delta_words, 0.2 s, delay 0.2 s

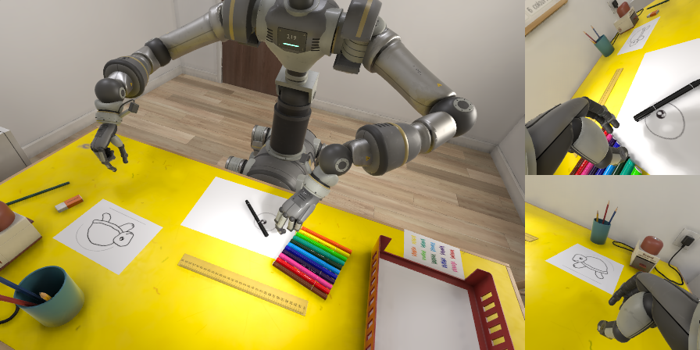R -368 520 579, 32 94 -12, -44 4 -90, 15, tips 13 20 104, 13 60 106, 5 36 62, -8 34 56, -18 33 50. L 113 529 405, 1 100 0, 78 -1 62, 28, tips 12 -19 105, 20 -59 106, 5 -59 105, -9 -34 55, -18 -33 50. Camera 1330, 6 67 74, 100 -9 0

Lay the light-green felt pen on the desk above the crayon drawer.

R right 0 close 1t500500500i500500500m500500500r500500500l500500500 L right 89 up 1 near 26 ccw 15 open 1t500500500i500500500m500500500r500500500l500500500
